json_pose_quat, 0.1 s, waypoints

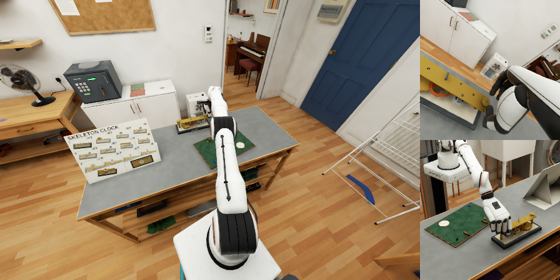R 858 -367 85, 0 -1 -100, 97 -22 0, 15, tips 20 40 155, 24 91 157, 9 62 105, -14 57 94, -31 55 85. Camera 12 112 783, 60 -36 -72, -52 -86 0
{"arm": {"position": [0.858, -0.367, 0.085], "rotation": [0.002, 0.782, 0.623, -0.003], "gripper": 0.015, "thumb": [0.020, 0.040, 0.155], "index": [0.024, 0.091, 0.157], "middle": [0.009, 0.062, 0.105], "ring": [-0.014, 0.057, 0.094], "little": [-0.031, 0.055, 0.085]}}

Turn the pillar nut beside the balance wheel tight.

{"arm": {"position": [0.863, -0.346, 0.085], "rotation": [0.002, 0.784, 0.621, -0.005], "gripper": 0.013, "thumb": [0.026, 0.043, 0.154], "little": [-0.030, 0.055, 0.084]}}
